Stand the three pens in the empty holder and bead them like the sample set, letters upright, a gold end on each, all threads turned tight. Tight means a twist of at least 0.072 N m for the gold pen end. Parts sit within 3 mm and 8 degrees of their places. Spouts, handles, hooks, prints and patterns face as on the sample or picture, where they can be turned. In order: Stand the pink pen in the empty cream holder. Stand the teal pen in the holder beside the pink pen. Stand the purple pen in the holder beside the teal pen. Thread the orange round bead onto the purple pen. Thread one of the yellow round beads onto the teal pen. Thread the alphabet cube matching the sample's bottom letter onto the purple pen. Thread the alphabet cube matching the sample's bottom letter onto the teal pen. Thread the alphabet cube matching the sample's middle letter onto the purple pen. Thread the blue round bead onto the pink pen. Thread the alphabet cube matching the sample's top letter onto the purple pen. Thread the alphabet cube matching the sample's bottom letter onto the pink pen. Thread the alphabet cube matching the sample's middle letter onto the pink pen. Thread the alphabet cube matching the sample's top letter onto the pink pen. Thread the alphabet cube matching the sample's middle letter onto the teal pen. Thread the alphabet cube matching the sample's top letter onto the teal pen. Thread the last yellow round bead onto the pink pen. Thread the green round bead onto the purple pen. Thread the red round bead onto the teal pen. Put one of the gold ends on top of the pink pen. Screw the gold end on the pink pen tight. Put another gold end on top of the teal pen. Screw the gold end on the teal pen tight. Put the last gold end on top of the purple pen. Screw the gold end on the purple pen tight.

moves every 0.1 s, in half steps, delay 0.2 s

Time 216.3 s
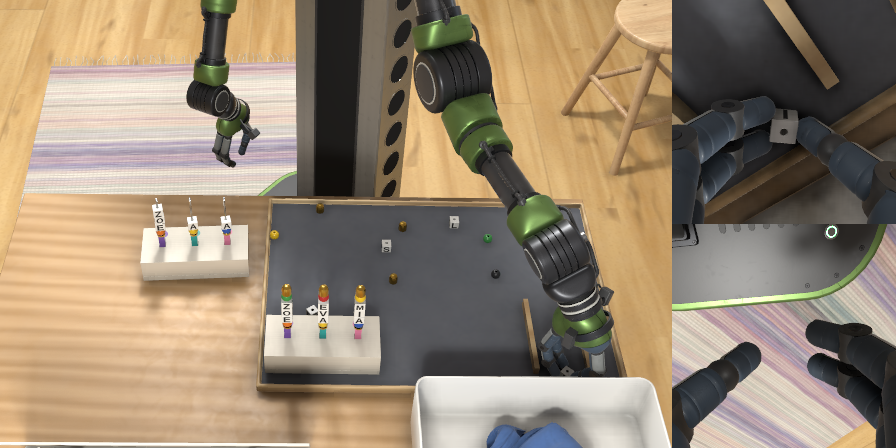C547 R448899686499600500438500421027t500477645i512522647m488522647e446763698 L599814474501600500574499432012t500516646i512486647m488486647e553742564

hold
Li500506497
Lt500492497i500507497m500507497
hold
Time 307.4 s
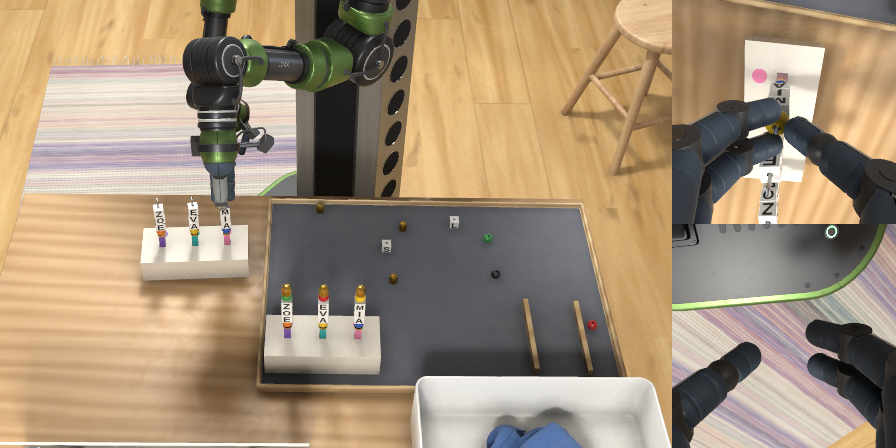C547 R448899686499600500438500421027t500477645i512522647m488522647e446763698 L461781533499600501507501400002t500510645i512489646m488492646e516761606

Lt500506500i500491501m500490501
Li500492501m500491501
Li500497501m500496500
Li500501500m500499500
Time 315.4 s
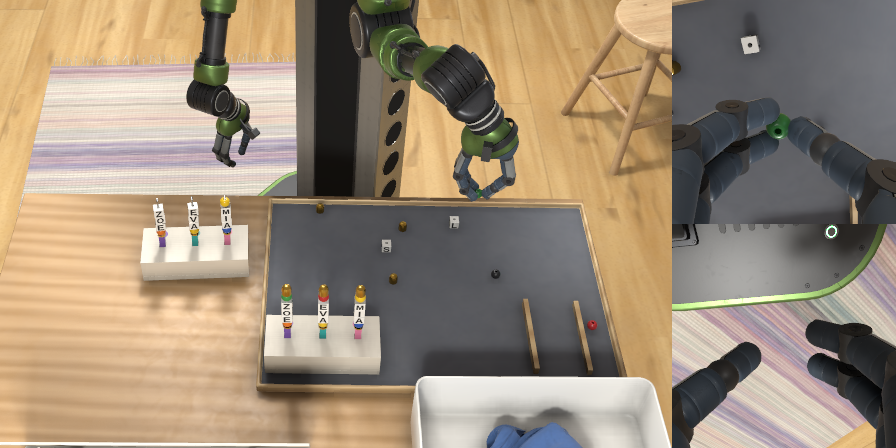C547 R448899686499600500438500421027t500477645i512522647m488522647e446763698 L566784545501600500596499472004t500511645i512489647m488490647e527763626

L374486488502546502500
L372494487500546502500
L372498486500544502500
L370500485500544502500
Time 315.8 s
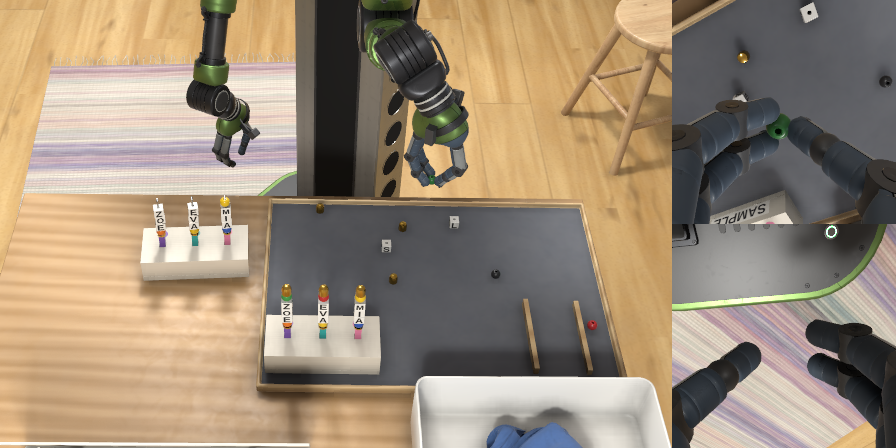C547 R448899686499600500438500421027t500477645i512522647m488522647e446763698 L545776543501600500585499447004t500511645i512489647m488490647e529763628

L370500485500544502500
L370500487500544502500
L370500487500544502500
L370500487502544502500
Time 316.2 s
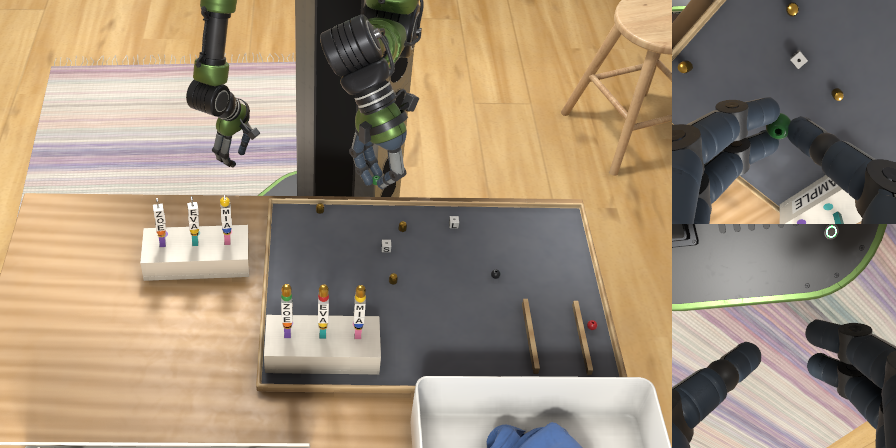C547 R448899686499600500438500421027t500477645i512522647m488522647e446763698 L522775541501600500566499425004t500511645i512489647m488490647e531763626

L370500487502544502500
L370500485502544502500
L370498485500544502500
L372498486500544502500
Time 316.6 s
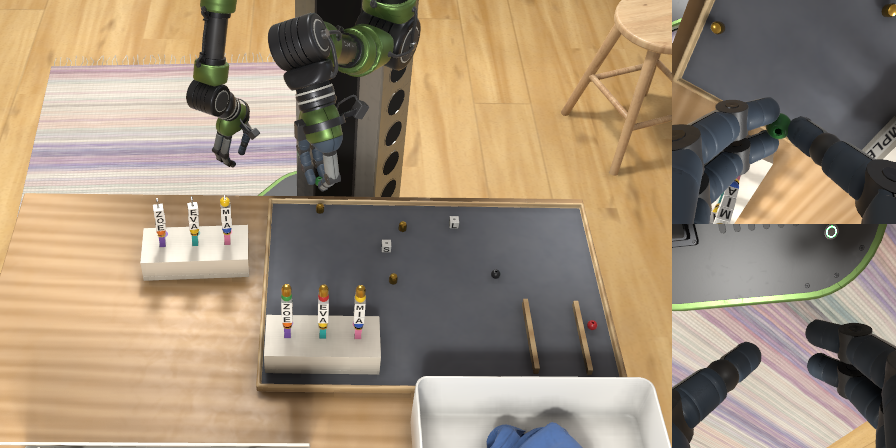C547 R448899686499600500438500421027t500477645i512522647m488522647e446763698 L498775539501600500543500410004t500511645i512489647m488490647e529763618

L372498487500546502500
L372498487500546502500
L372498487500544502500
L372498486500544502500
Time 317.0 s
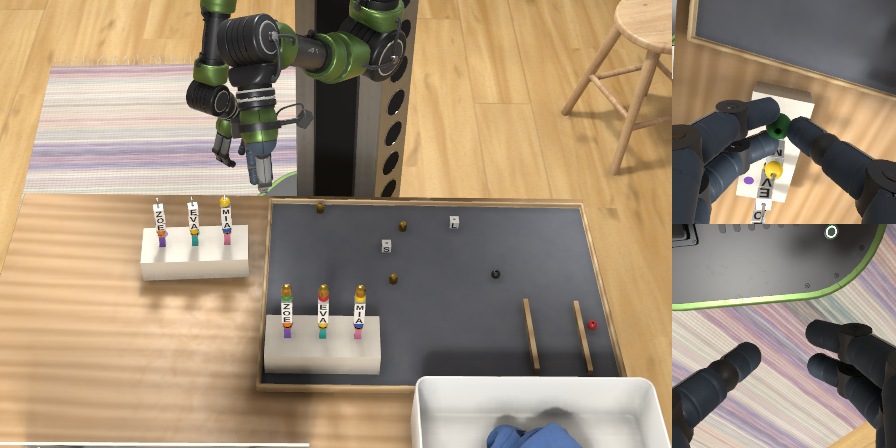C547 R448899686499600500438500421027t500477645i512522647m488522647e446763698 L475774536501600500516500401004t500511645i512489647m488490647e521762610

L372498486500544502500
L376496486500542502500
L386496488500540502500
L410498491500532502500
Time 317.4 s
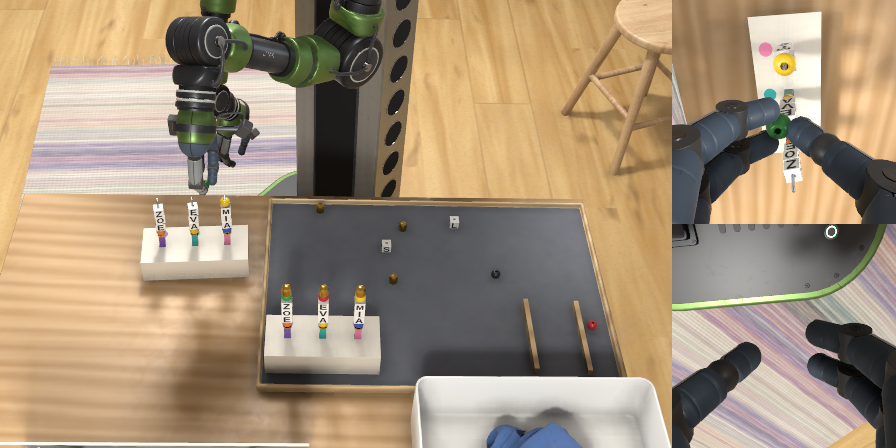C547 R448899686499600500438500421027t500477645i512522647m488522647e446763698 L451773534501600500488500401004t500511645i512489647m488490647e510759602

L436500495500524502500
L466500497
hold
Lt500495498m500506497
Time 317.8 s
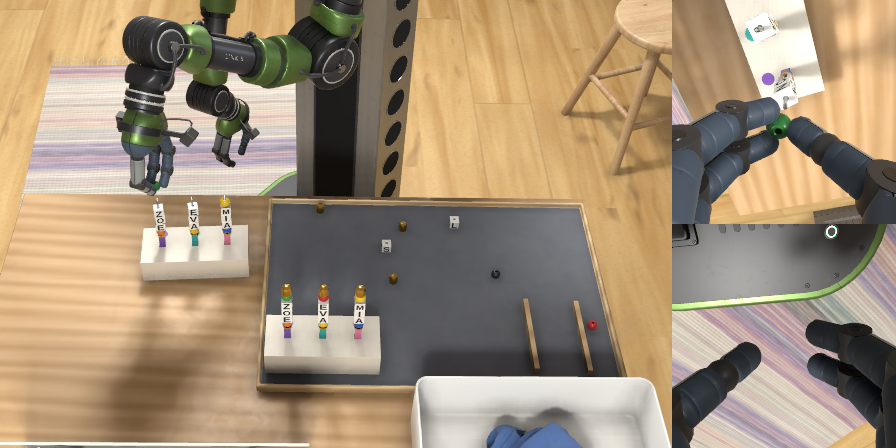C547 R448899686499600500438500421027t500477645i512522647m488522647e446763698 L433773532501600500467500406004t500511645i512489647m488490647e500756597

hold
hold
L504502501
L506506499
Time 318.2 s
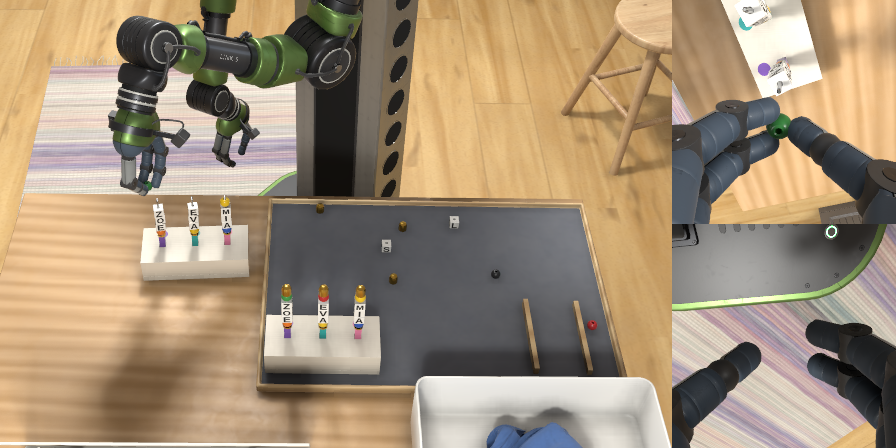C547 R448899686499600500438500421027t500477645i512522647m488522647e446763698 L431773532501600500465500406004t500511645i512489646m488490647e499755596

L510508500
L511510498502500502500
L511508498
L511508498
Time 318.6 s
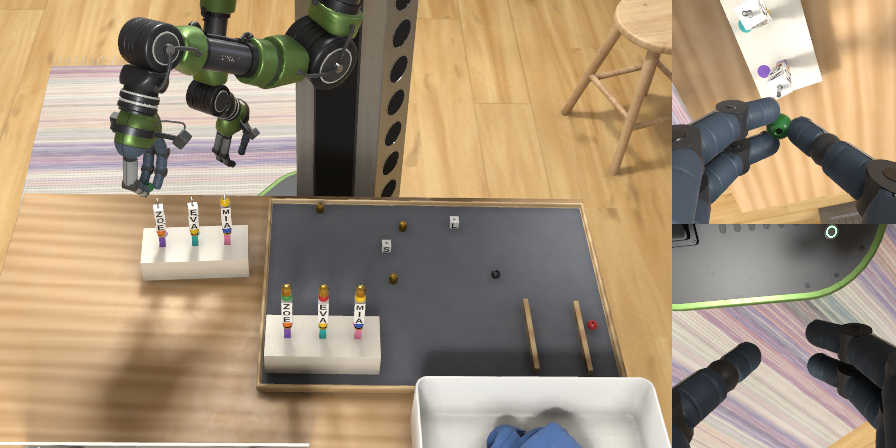C547 R448899686499600500438500421027t500477645i512522647m488522647e446763698 L432773532501600500465500406004t500511645i512489646m488490646e500755597

L510510500
L510510500
L510510500
L506512499
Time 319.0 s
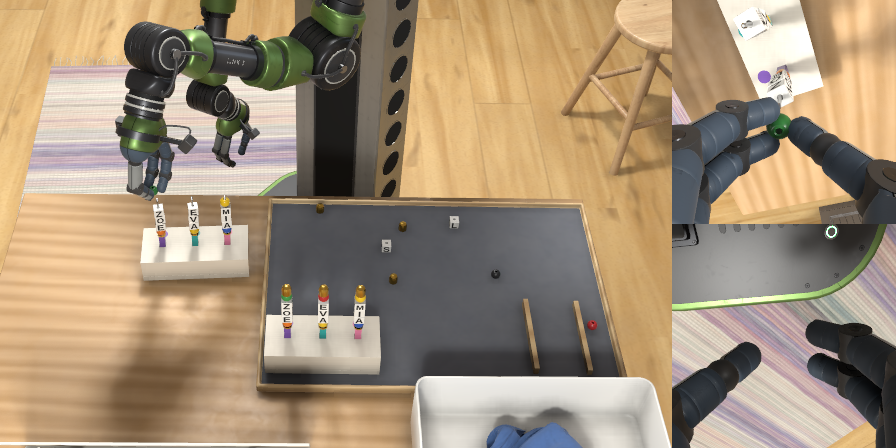C547 R448899686499600500438500421027t500477645i512522647m488522647e446763698 L434775532499600500465500406004t500511645i512489646m488490646e501756597

L504512501
L502512502
L502510502
L500510502
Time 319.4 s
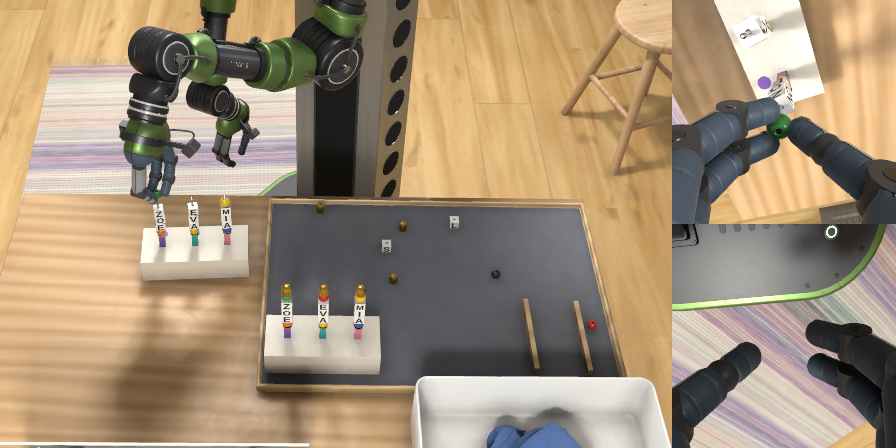C547 R448899686499600500438500421027t500477645i512522647m488522647e446763698 L435777531500600500465500406004t500511645i512489646m488490646e502757597

hold
L502504500
hold
hold
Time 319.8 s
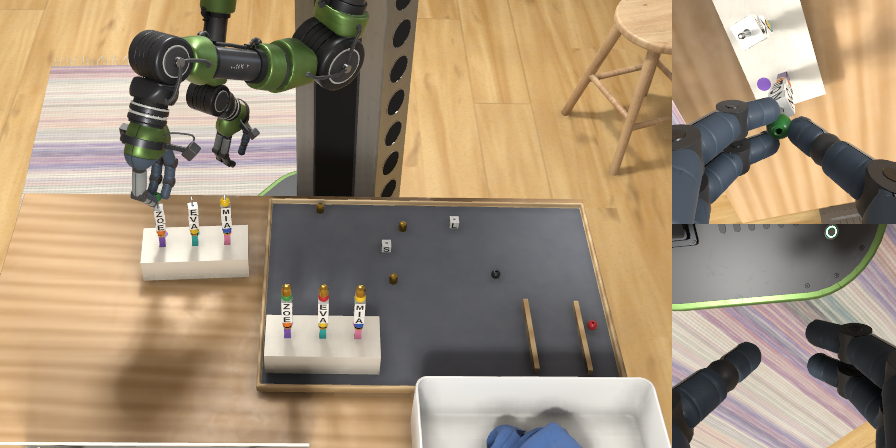C547 R448899686499600500438500421027t500477645i512522647m488522647e446763698 L434778531500600500465500406004t500511645i512489646m488490646e503757598

L500508500
L498516500
L498522498
L498520498t500496499i500504499m500504499
Lt500499500i500501500m500501500
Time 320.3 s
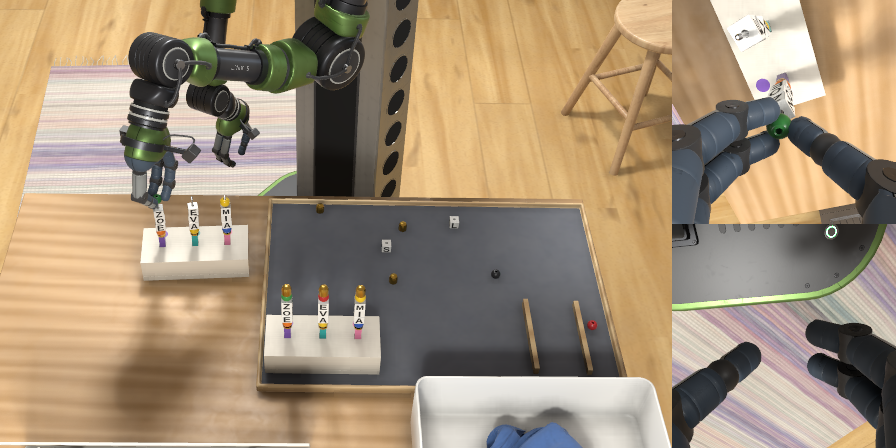C547 R448899686499600500438500421027t500477645i512522647m488522647e446763698 L434780531500600500465500406004t500511645i512489646m488490646e503757598

Lt500501500i500499500m500499500
L502502502t500502500i500498500m500498500
Lt500503500i500496500m500497500
Lt500504500i500495500m500496500
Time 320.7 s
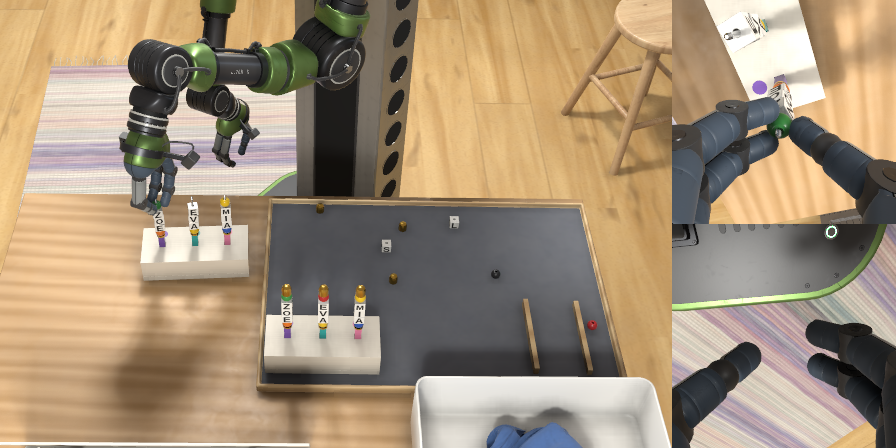C547 R448899686499600500438500421027t500477645i512522647m488522647e446763698 L434782531500600500465500406006t500512646i512488647m488490647e503757598

Lt500506500i500494500m500493500
Li500496500
hold
hold
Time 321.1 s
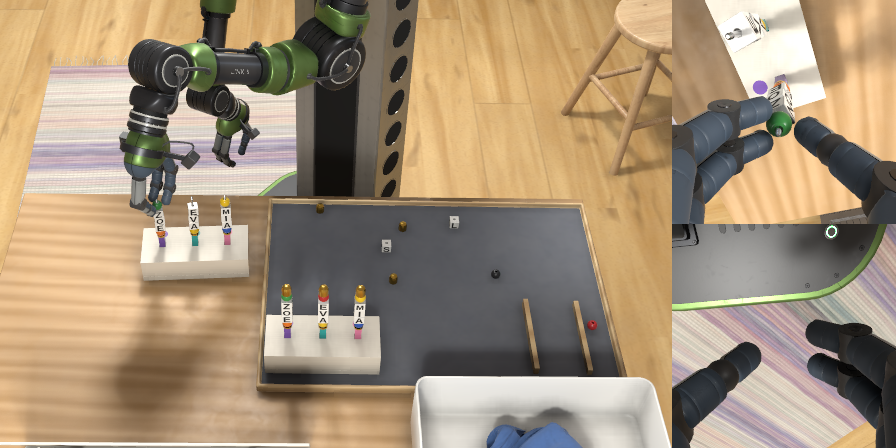C547 R448899686499600500438500421027t500477645i512522647m488522647e446763698 L434782531500600500465500406014t500516646i512484647m488485647e503757598

hold
hold
L502494500
L502486500
L502474500
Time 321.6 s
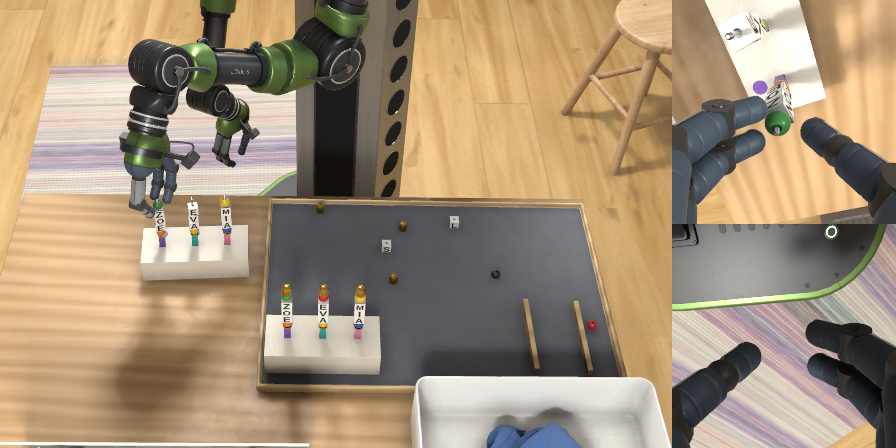C547 R448899686499600500438500421027t500477645i512522647m488522647e446763698 L434782531500600500465500406021t500519646i512481647m488481647e503757598

L502468500
L501472494503492505500
L502482488506482511500
L502492482510472519500
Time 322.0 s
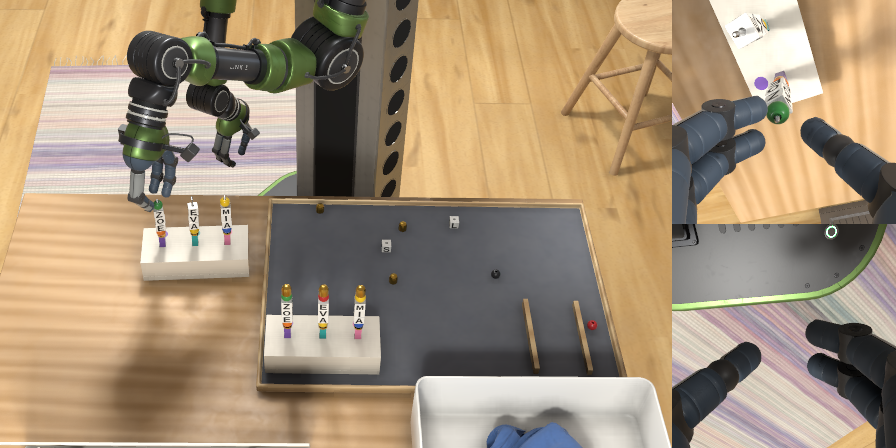C547 R448899686499600500438500421027t500477645i512522647m488522647e446763698 L434777531499600500465500406021t500519646i512481647m488481647e502757597

L503496478512466523500
L503498474512464523500
L504498472512464523500
L504496472511464525500
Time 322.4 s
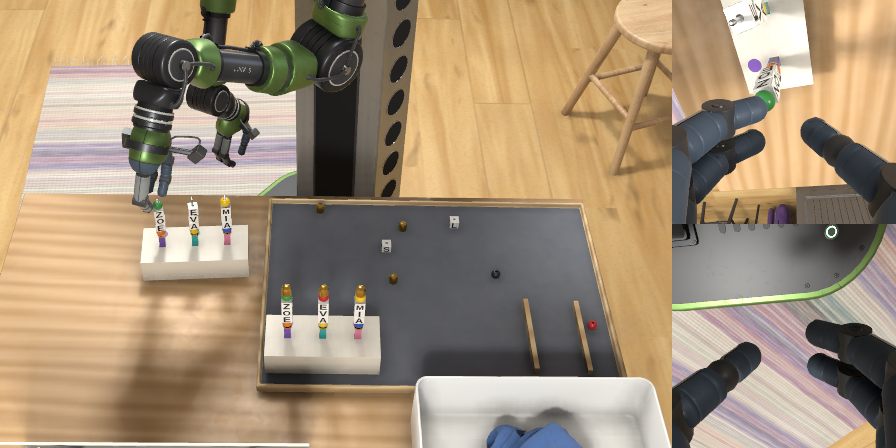C547 R448899686499600500438500421027t500477645i512522647m488522647e446763698 L434775527487599506482503402021t500519646i512481647m488481647e502756595

L504494470511464525500
L505494468511464525500
L505494466512464523500
L507494467510464522500
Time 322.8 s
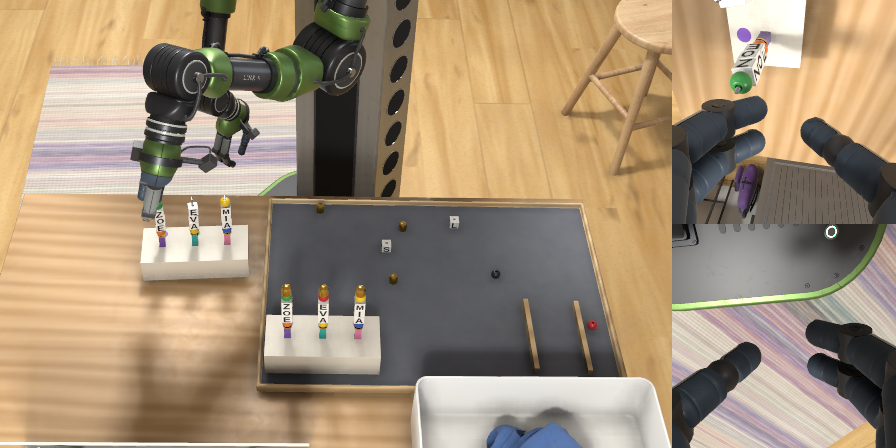C547 R448899686499600500438500421027t500477645i512522647m488522647e446763698 L434774522471595508504510401021t500519646i512481647m488481647e503755593

L507494465510464522500
L510492463510464522500
L512490462510464522500
L514490460509464524500
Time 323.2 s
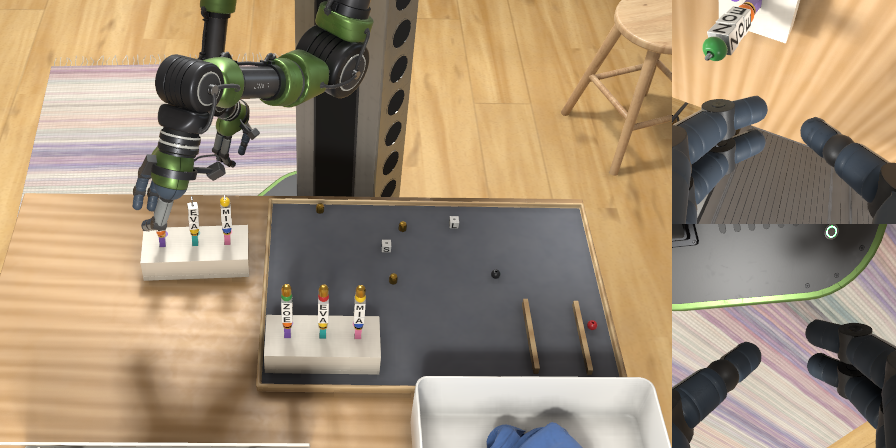C547 R448899686499600500438500421027t500477645i512522647m488522647e446763698 L434773515456590506524518405021t500519646i512481647m488481647e505755590

L514490460509462524500
L517488459510462522500
L517486457510464522500
L520486455510464522500
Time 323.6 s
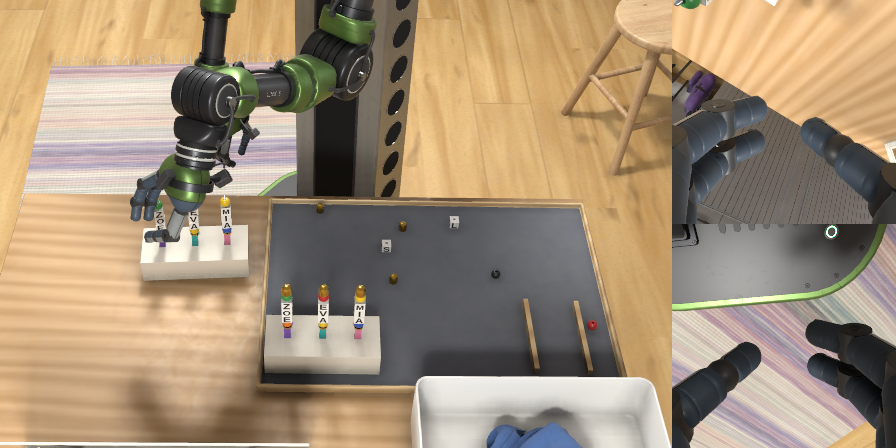C547 R448899686499600500438500421027t500477645i512522647m488522647e446763698 L436771508442582500542529414021t500519646i512481647m488481647e507755588

L522488455509464524500
L526488454510462522500
L528486455508462522500
L530486453508462522500
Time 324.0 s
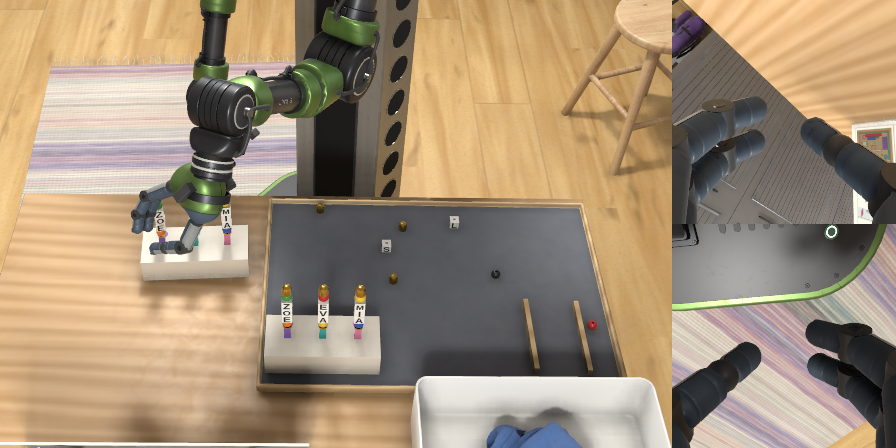C547 R448899686499600500438500421027t500477645i512522647m488522647e446763698 L439768499432573491555542428021t500519646i512481647m488481647e508754585

L532486454507462524500
L534486454509464524500
L537486452508464522500
L538486453508462522500
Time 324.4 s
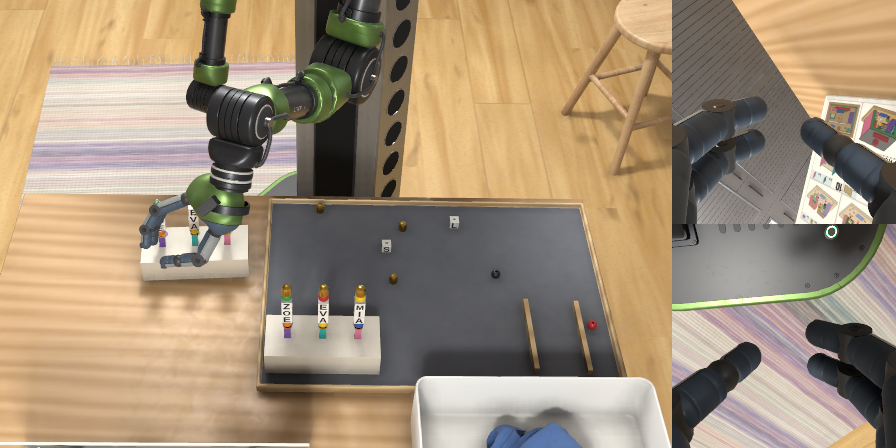C547 R448899686499600500438500421027t500477645i512522647m488522647e446763698 L444765490426563477563554445021t500519646i512481647m488481647e510754583

L542488454508462522500
L546488455508462522500
L548488455508462522500
L548486455508462522500
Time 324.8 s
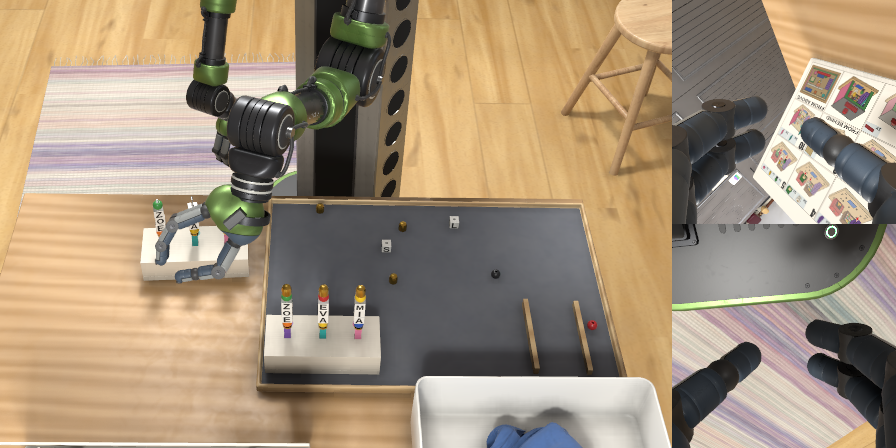C547 R448899686499600500438500421027t500477645i512522647m488522647e446763698 L451762480425555463566566463021t500519646i512481647m488481647e513754581

L550488457508462522500
L554488458508462522500
L558488459508464522500
L560488459507464524500
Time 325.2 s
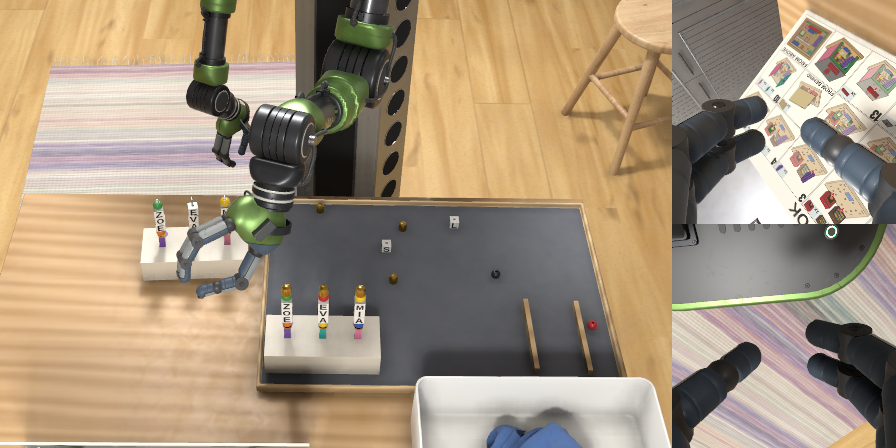C547 R448899686499600500438500421027t500477645i512522647m488522647e446763698 L460760471429547448562576483021t500519646i512481647m488481647e515753579

L562490460507462524500
L563492462508462522500
L565492464508462522500
L566494467506462522500
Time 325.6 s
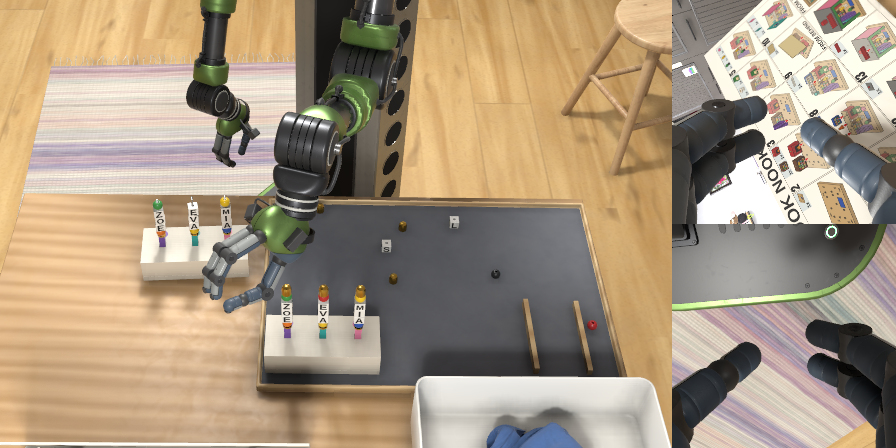C547 R448899686499600500438500421027t500477645i512522647m488522647e446763698 L471758463436540434552585501021t500519646i512481647m488481647e518753578

L570494470506462522500
L571494472508462522500
L573496472508462522500
L573498474508462522500
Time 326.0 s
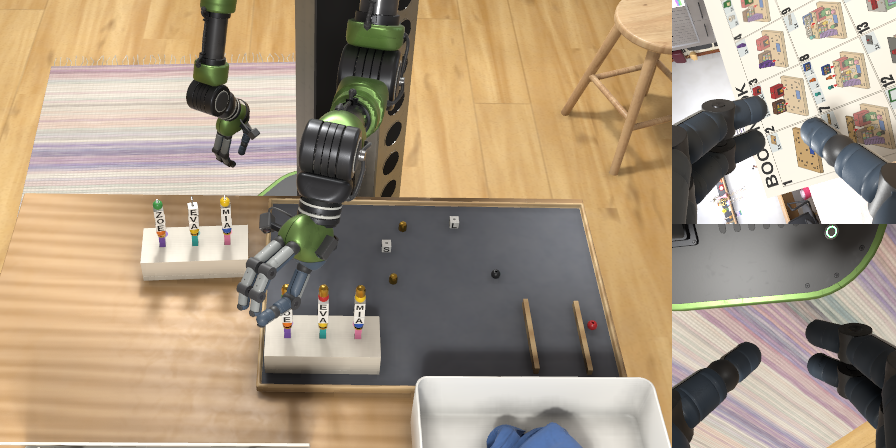C547 R448899686499600500438500421027t500477645i512522647m488522647e446763698 L484756456448535422538591515021t500519646i512481647m488481647e521752576

L574498477506462522500
L576498479506462522500
L577498481506462522500
L577500483505462524500
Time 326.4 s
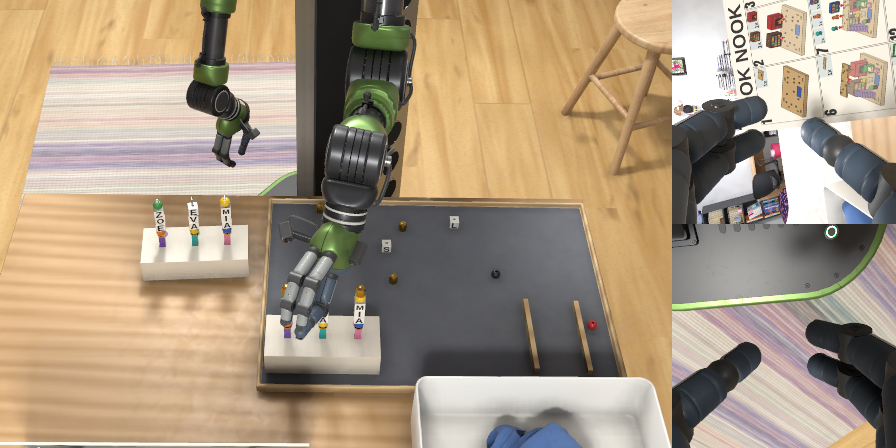C547 R448899686499600500438500421027t500477645i512522647m488522647e446763698 L497756451463533413520594527021t500519646i512481647m488481647e524752575

L578500488505462524500
L580502490506462522500
L579504492508462522500
L579504494508462522500
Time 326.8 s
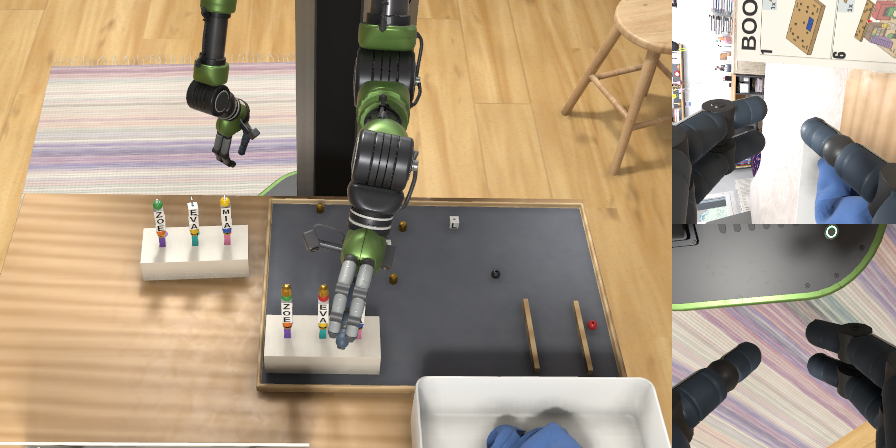C547 R448899686499600500438500421027t500477645i512522647m488522647e446763698 L512756447480532407499594533021t500519646i512481647m488481647e527752574

L578506498508462522500
L579506502506462522500
L579508504506462522500
L578508506505462524500
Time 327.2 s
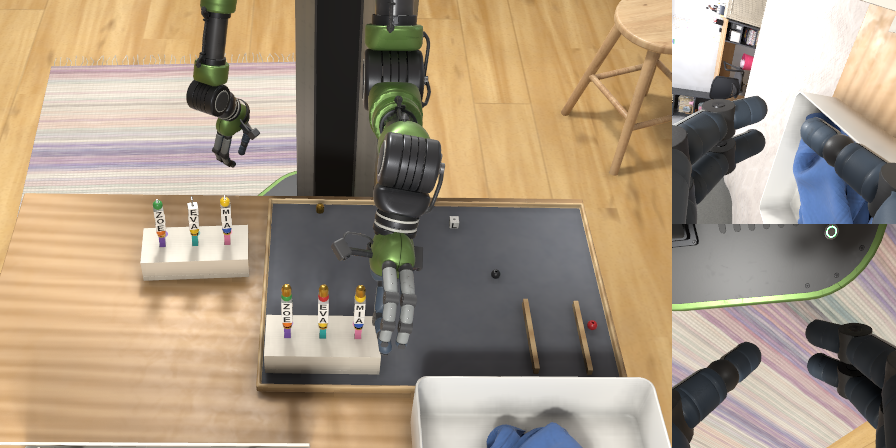C547 R448899686499600500438500421027t500477645i512522647m488522647e446763698 L527757445498536407478591535021t500519646i512481647m488481647e530751573

L578508508505462524500
L576510510505462524500
L577510512506462522500
L574512516506462522500
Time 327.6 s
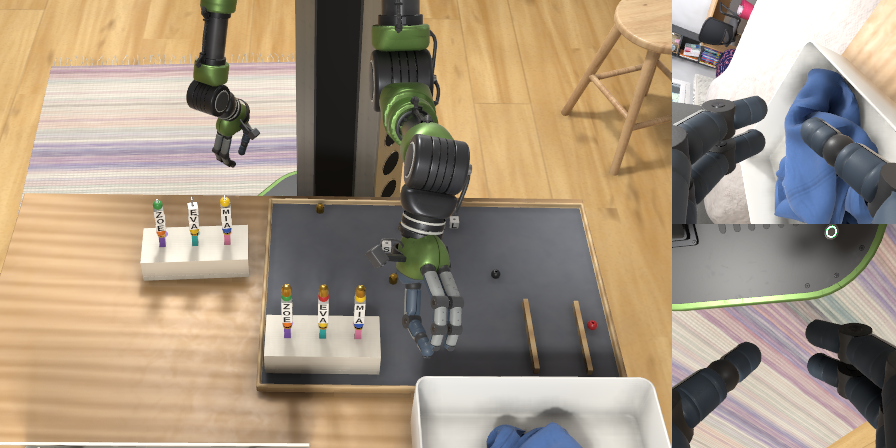C547 R448899686499600500438500421027t500477645i512522647m488522647e446763698 L542758446515540410457585530021t500519646i512481647m488481647e533751572

L574512519506462522500
L571512521505462524500
L571512523505462524500
L568512525505462524500
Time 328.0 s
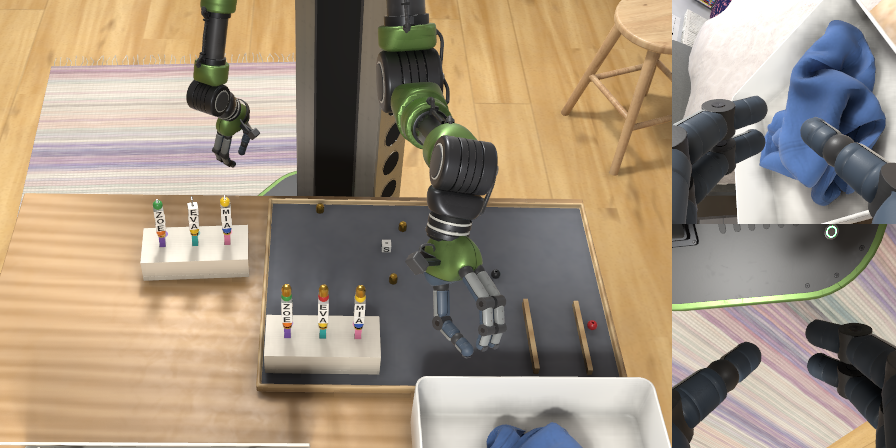C547 R448899686499600500438500421027t500477645i512522647m488522647e446763698 L556761448530547417439576521021t500519646i512481647m488481647e537750572

L566514526506462522500
L565514530506462522500
L563516532505464524500
L561516533505464524500
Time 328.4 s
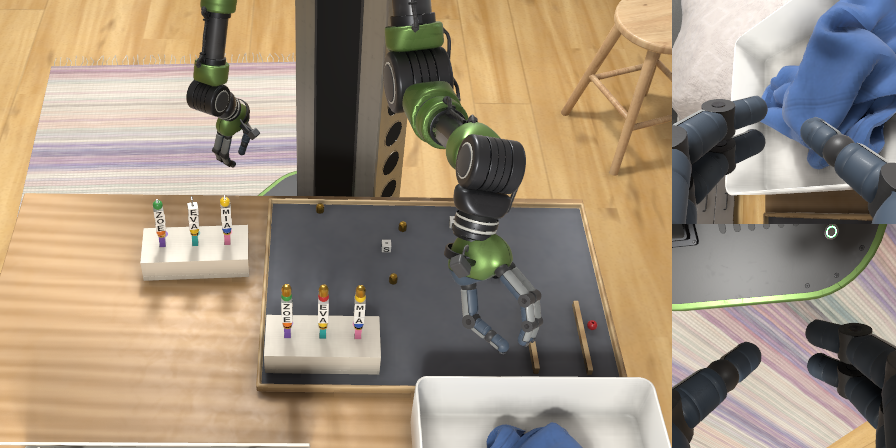C547 R448899686499600500438500421027t500477645i512522647m488522647e446763698 L569763453541555427425566507021t500519646i512481647m488481647e540750572

L557514532504464521500
L538510522503476515500
L518504512
hold
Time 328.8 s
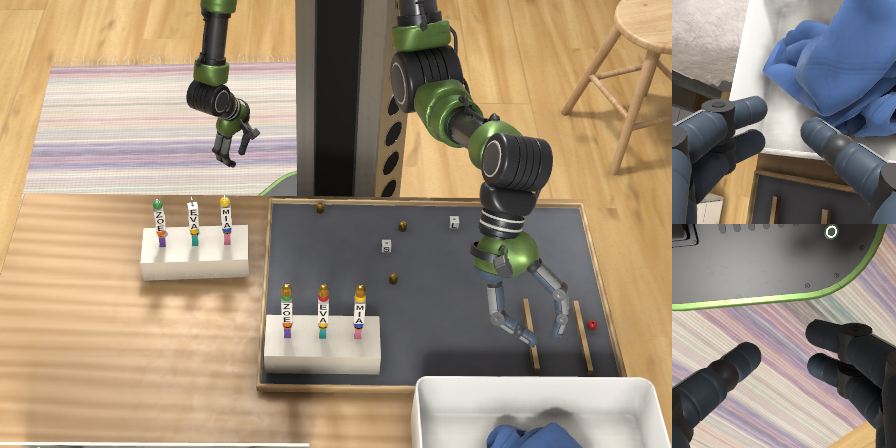C547 R448899686499600500438500421027t500477645i512522647m488522647e446763698 L580766458548563439417555491021t500519646i512481647m488481647e543749572

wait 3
L499498504
L497498504
hold
hold
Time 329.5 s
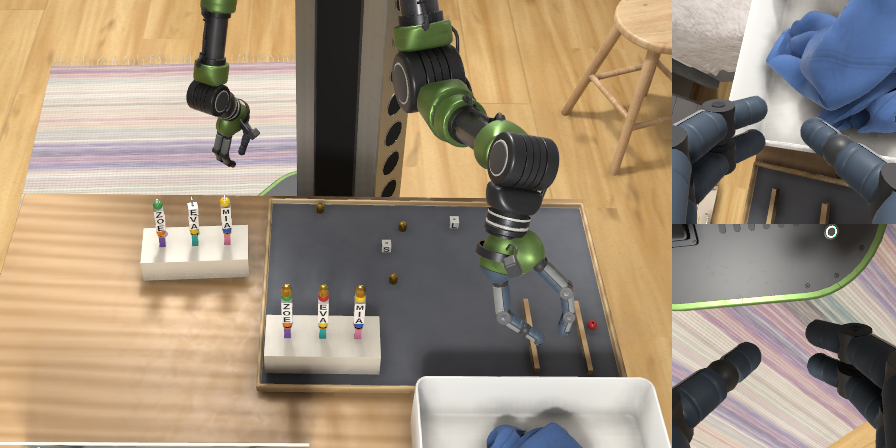C547 R448899686499600500438500421027t500477645i512522647m488522647e446763698 L581766459548565441416553490021t500519646i512481647m488481647e544749572

hold
L519504516502486509500
L539510529503472517500
L551514537503464523500
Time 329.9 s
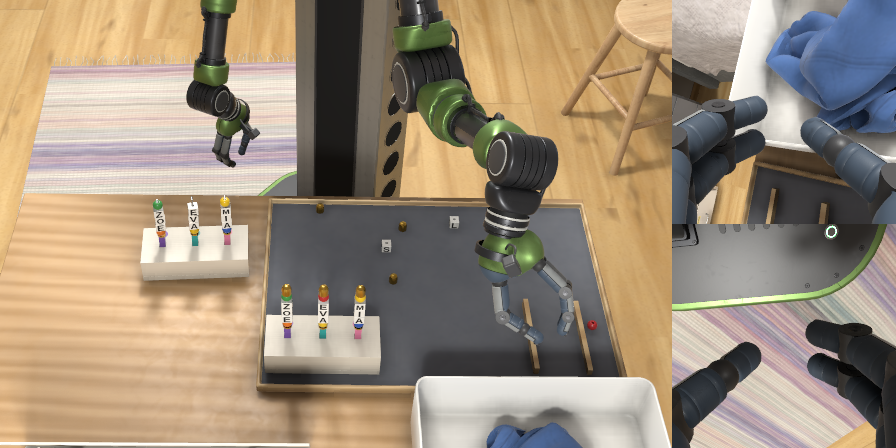C547 R448899686499600500438500421027t500477645i512522647m488522647e446763698 L581766459548565441416553489021t500519646i512481647m488481647e544749572

L551516537503462523500
L547514538505464524500
L547514540505462524500
L542514542505462526500
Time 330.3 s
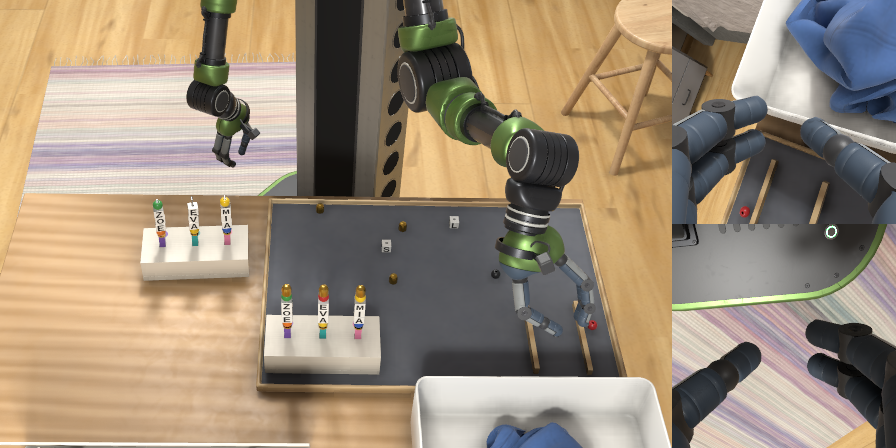C547 R448899686499600500438500421027t500477645i512522647m488522647e446763698 L590769465550573453414542472021t500519646i512481647m488481647e547749573

L542514542505462526500
L538514541503464525500
L538512543503464523500
L534512542503464523500
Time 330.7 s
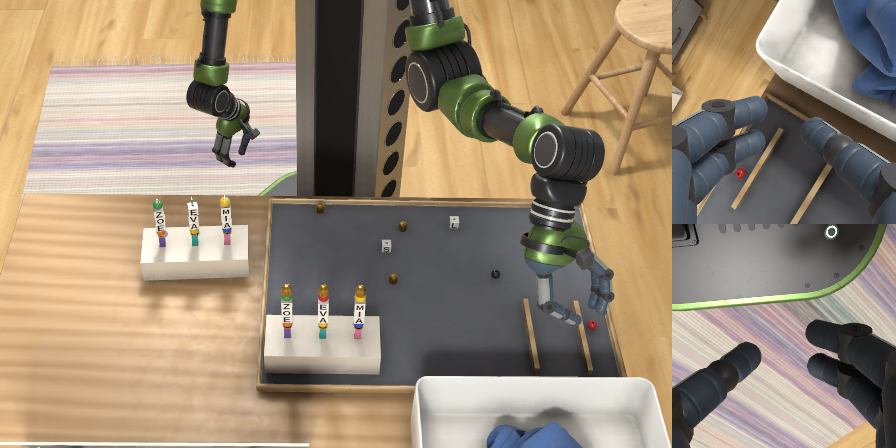C547 R448899686499600500438500421027t500477645i512522647m488522647e446763698 L598772472547582468417529453021t500519646i512481647m488481647e551748573

L532512541505464526500
L530510541505464526500
L528510541503464525500
L526508542503464525500
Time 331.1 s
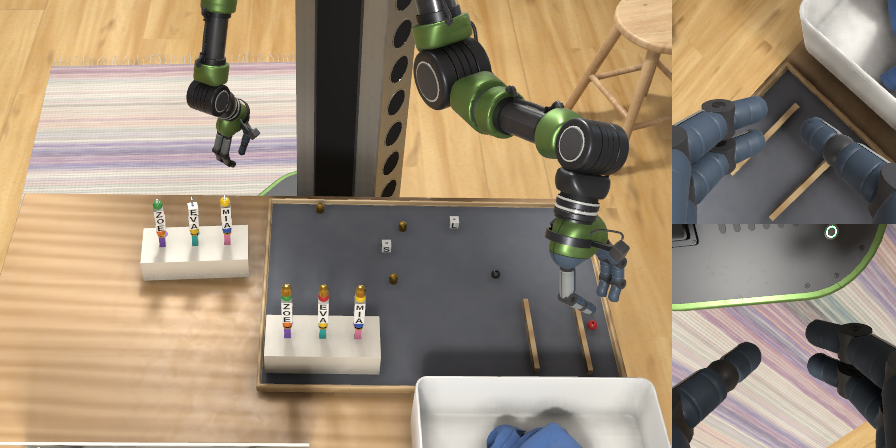C547 R448899686499600500438500421027t500477645i512522647m488522647e446763698 L604774480540590480426518435021t500519646i512481647m488481647e554748574

L524508542503464525500
L522510539505464526500
L521514537503464525500
L521520535503464525500
